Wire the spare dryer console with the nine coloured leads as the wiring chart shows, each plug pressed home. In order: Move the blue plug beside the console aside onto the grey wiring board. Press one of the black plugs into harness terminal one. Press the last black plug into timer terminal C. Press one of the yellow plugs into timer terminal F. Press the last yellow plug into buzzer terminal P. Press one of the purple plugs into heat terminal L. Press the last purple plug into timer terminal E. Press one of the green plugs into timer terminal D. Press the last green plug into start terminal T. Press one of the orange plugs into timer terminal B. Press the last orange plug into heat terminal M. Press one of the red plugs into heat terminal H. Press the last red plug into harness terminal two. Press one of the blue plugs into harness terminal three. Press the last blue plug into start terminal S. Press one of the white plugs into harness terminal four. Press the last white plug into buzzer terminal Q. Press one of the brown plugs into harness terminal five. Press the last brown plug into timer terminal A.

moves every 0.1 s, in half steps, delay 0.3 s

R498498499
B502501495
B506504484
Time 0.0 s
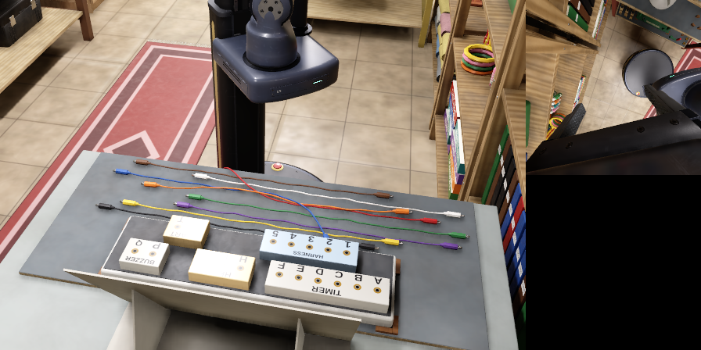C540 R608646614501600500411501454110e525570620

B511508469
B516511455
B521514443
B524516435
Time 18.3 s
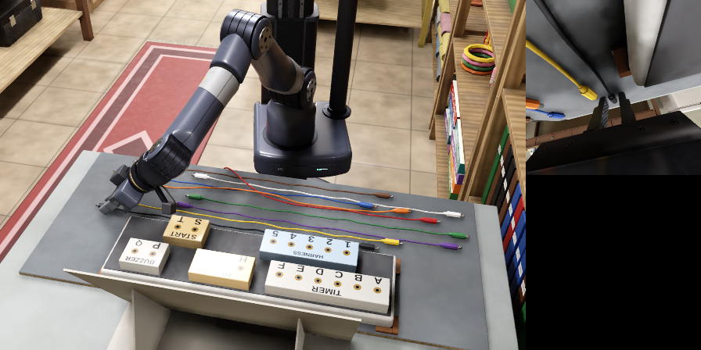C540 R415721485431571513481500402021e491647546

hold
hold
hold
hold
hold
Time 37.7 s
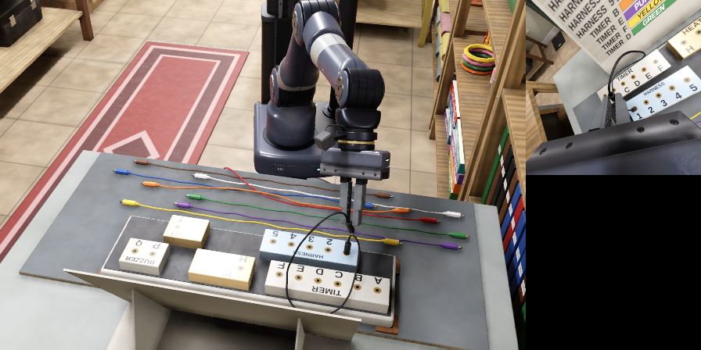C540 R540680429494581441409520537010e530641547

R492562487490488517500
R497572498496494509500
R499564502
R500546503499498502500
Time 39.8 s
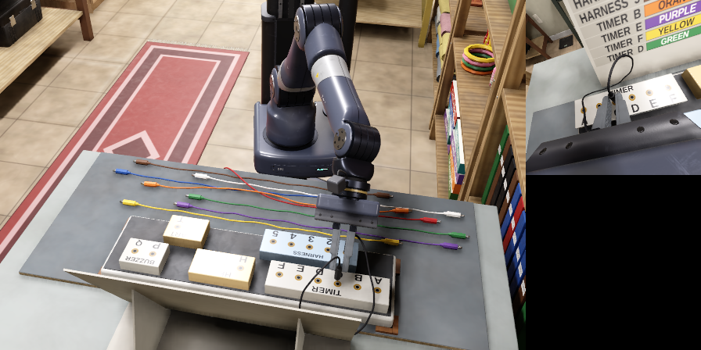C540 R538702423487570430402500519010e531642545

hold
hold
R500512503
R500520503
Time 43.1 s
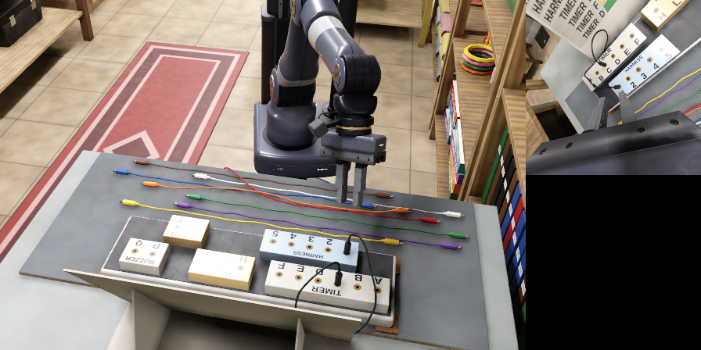C540 R543683450504592460427530562022e528634557

R509502534525532461500
R511504536526532462500
R512506534526532462500
R514516528526532462500
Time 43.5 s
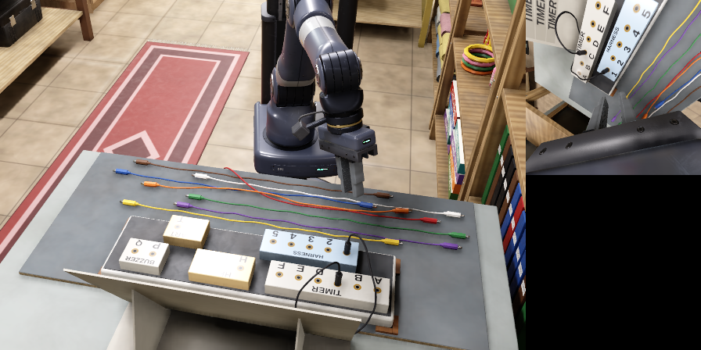C540 R546683457523594475455534583022e525634556

R519536522525532461500
R524560515525532461500
R528580506526532462500
R528588499524528465500
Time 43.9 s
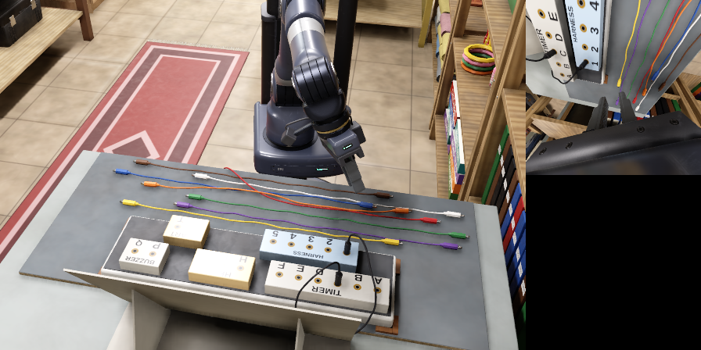C540 R549688463545588484486524596022e521633557

R526584499520526470500
R520566500517520475500
R513542500510514483500
R507526500504508491500
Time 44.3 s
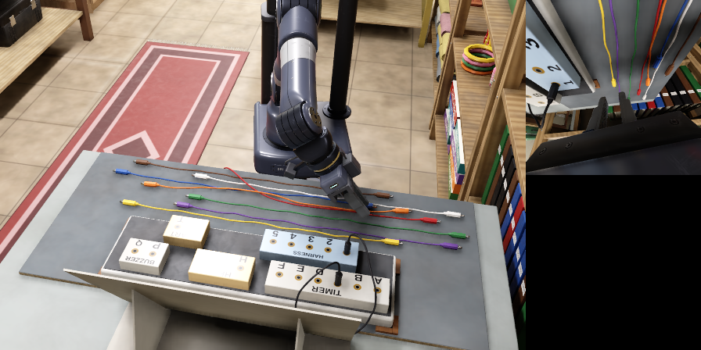C540 R555706464564576487512506599022e519637552

hold
hold
R499498502500500500500
hold
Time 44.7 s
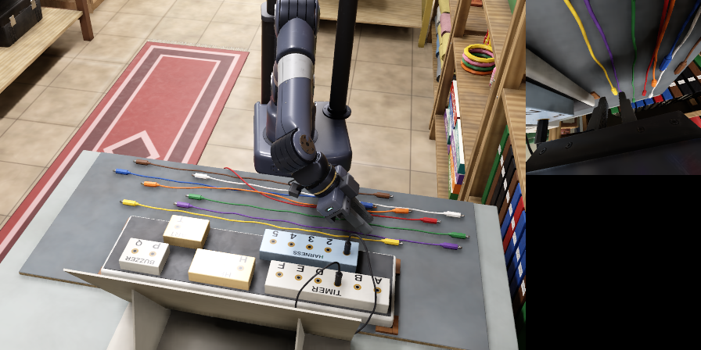C540 R557713463569571486519500598022e519638549

hold
R515502496500500500497
R530506493
R539510492
R540512490
R533518493
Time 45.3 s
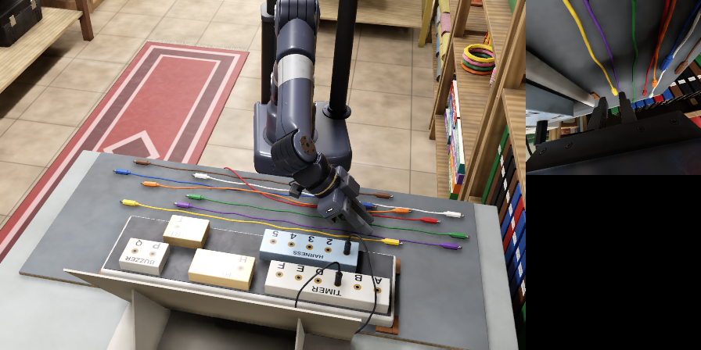C540 R560713463570571487519500598019e520639548

R524522495
R516520499
R510516500
R504508501
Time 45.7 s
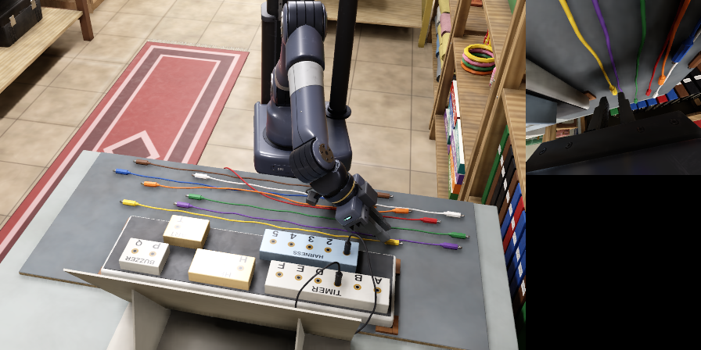C540 R568717460569571487519500598019e523642545

hold
hold
R499498502500500500481
hold
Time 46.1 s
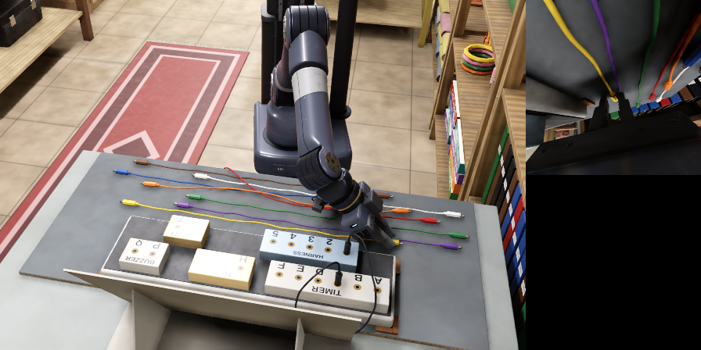C540 R570720460569571487519500598019e524642544

hold
hold
hold
hold
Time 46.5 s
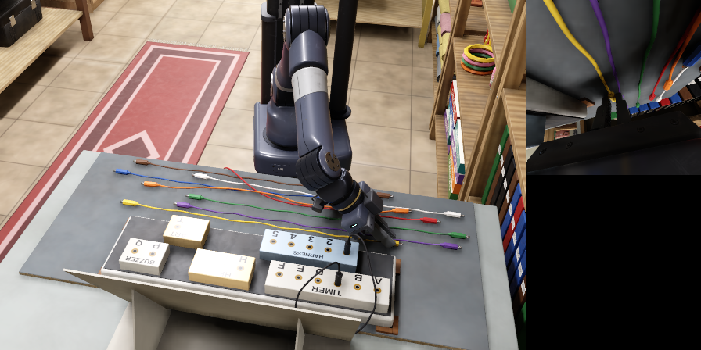C540 R570720460569571487519499598011e524642544

R493474502
R485448504499498502500
R478430506493492510500
R474420505487484518500
R471420505481476528500
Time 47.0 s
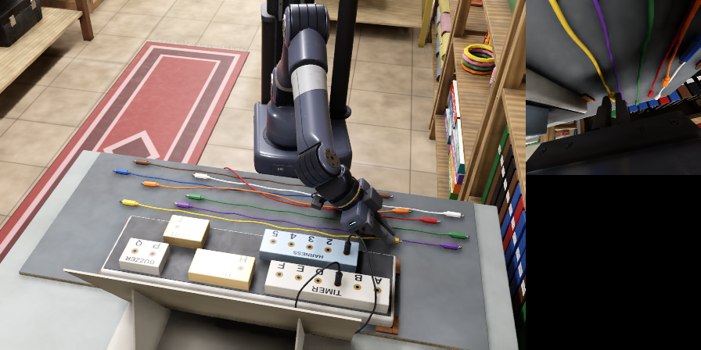C540 R568715460569571487519500598010e523641546

R472426504478470536500
R473428502474468538500
R469428501473466539500
R461436495474466541500
